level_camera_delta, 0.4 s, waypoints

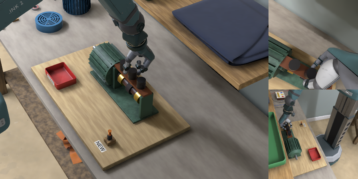R 27 960 1131, -39 92 -3, 85 37 38, 22, tips 16 21 124, 15 72 125, 6 43 69. Camera 1979, 2 68 74, 100 -3 0

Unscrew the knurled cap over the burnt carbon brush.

R500500497524560506499t500500500i500500500m500501503
